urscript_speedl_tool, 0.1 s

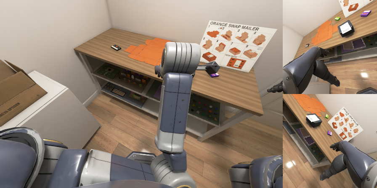R 517 312 200, -1 100 0, 10 0 100, 96, tips 15 -12 123, 21 106 124, 4 106 125, -13 107 122, -28 104 102. L 106 337 309, -1 100 0, -10 0 -100, 96, tips 15 12 123, 21 -106 124, 4 -106 125, -13 -107 122, -28 -104 102. Base. Head 6 53. Camera 542, 0 79 61, 100 1 0

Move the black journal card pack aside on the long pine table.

speedl(in_tool([0.011, 0.005, -0.003, 0.00, 0.00, 0.00]), a=5) # right
rq_move(0) # right
set_thumb([0.000, 0.000, 0.000]) # right
set_index([0.000, 0.000, 0.000]) # right
set_middle([0.000, 0.000, 0.000]) # right
set_ring([0.000, 0.000, 0.000]) # right
set_little([0.000, 0.000, 0.000]) # right
speedl(in_tool([-0.010, -0.005, 0.001, 0.00, 0.00, 0.00]), a=5) # left
rq_move(0) # left
set_thumb([0.000, 0.000, 0.000]) # left
set_index([0.000, 0.000, 0.000]) # left
set_middle([0.000, 0.000, 0.000]) # left
set_ring([0.000, 0.000, 0.000]) # left
set_little([0.000, 0.000, 0.000]) # left
set_base([0.108, 0.128, -0.11])
set_head([0.00, 0.00])
